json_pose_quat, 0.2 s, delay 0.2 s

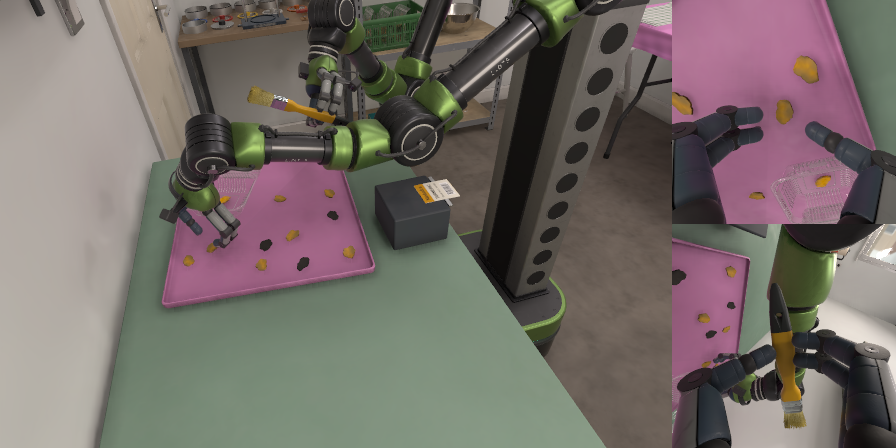R 530 172 1051, 21 93 -32, -37 38 85, 15, tips 0 -16 129, 12 16 130, -12 16 130. L 786 222 868, 1 -1 -100, 74 -67 2, 41, tips 0 30 129, 12 -28 130, -12 -28 131. Base. Camera 663 900 1411, -14 -75 -64, -97 25 -7
{"right": {"position": [0.530, 0.172, 1.051], "rotation": [0.193, -0.097, 0.806, 0.550], "gripper": 0.015, "thumb": [0.000, -0.016, 0.129], "index": [0.012, 0.016, 0.130], "middle": [-0.012, 0.016, 0.130]}, "left": {"position": [0.786, 0.222, 0.868], "rotation": [0.008, 0.915, 0.404, 0.003], "gripper": 0.041, "thumb": [0.000, 0.030, 0.129], "index": [0.012, -0.028, 0.130], "middle": [-0.012, -0.028, 0.131]}, "base": [0.000, 0.000, 0.000]}

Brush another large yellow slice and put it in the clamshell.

{"right": {"position": [0.529, 0.172, 1.051], "rotation": [0.193, -0.098, 0.806, 0.551], "gripper": 0.000, "thumb": [0.000, -0.005, 0.122], "index": [0.012, 0.006, 0.125], "middle": [-0.012, 0.006, 0.124]}, "left": {"position": [0.786, 0.221, 0.863], "rotation": [0.001, 0.911, 0.412, 0.000], "index": [0.012, -0.028, 0.131], "middle": [-0.012, -0.027, 0.131]}}
